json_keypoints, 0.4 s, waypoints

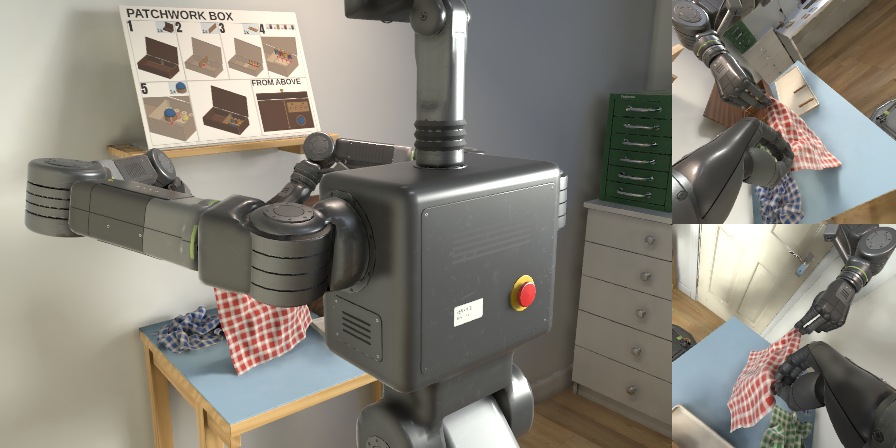R 520 -74 227, 0 0 -100, -2 100 0, 0, tips 16 45 122, 24 57 125, 6 49 122, -10 43 56, -22 41 51. L 517 96 225, 0 0 -100, -1 100 0, 0, tips 16 -45 122, 23 -53 124, 6 -53 124, -10 -43 56, -22 -42 51. Base. Camera -540 554 604, 79 -56 -26, -59 -81 -2
{"right": {"points": [520.3, -74.2, 347.3, 520.5, -83.8, 227.2, 520.2, -63.8, 227.3], "thumb": [16.4, 44.7, 121.9], "index": [23.6, 56.7, 125.0], "middle": [6.0, 48.9, 122.1], "ring": [-10.1, 42.8, 55.7], "little": [-21.9, 41.5, 50.6]}, "left": {"points": [517.3, 96.3, 344.7, 516.7, 105.8, 224.7, 516.9, 85.8, 224.7], "thumb": [15.8, -45.4, 121.7], "index": [23.4, -52.8, 124.1], "middle": [6.1, -53.0, 124.2], "ring": [-10.0, -42.8, 56.0], "little": [-21.8, -41.7, 51.0]}, "base": [0.0, 0.0, 0.000]}

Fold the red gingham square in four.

{"right": {"points": [523.8, -73.8, 379.0, 523.7, -83.7, 259.0, 523.5, -63.4, 259.0], "thumb": [17.3, 53.5, 118.2], "index": [22.0, 48.7, 122.1], "middle": [5.9, 47.6, 121.4], "ring": [-10.3, 43.0, 55.5], "little": [-21.5, 41.5, 50.5]}, "left": {"points": [522.7, 96.3, 376.8, 522.1, 106.7, 256.8, 522.2, 86.7, 256.8], "thumb": [17.2, -53.6, 118.5], "index": [22.1, -48.3, 122.2], "middle": [5.8, -47.8, 121.7], "ring": [-10.1, -43.0, 55.8], "little": [-21.2, -41.0, 51.3]}, "base": [0.1, -0.3, 0.000]}
